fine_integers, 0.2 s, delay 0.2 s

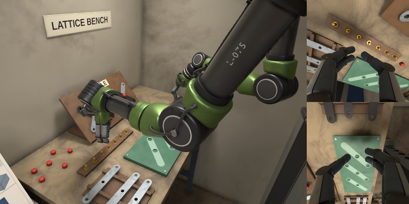R 372 -366 120, -1 0 -100, -100 -2 1, 34, tips 0 -26 145, 12 25 146, -12 25 146. L 563 39 94, -1 -1 -100, 33 -94 0, 14, tips 0 16 145, 12 -15 146, -12 -15 146. Base. Camera 144 563 613, 34 -81 -47, -91 -41 5
37174,-36564,12018,22430,-21893,-16,3388,0,-2606,14518,1151,2493,14647,-1152,2492,14647,56323,3876,9447,30942,5255,-225,1385,0,1618,14530,1151,-1477,14631,-1151,-1476,14631,0,0,0

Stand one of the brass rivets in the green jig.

37151,-37282,11744,22461,-21940,-91,3429,0,-2633,14524,1152,2466,14613,-1151,2466,14613,56323,3181,9507,31020,5265,-191,1409,0,1568,14577,1152,-1510,14643,-1152,-1510,14643,-968,-9426,-416
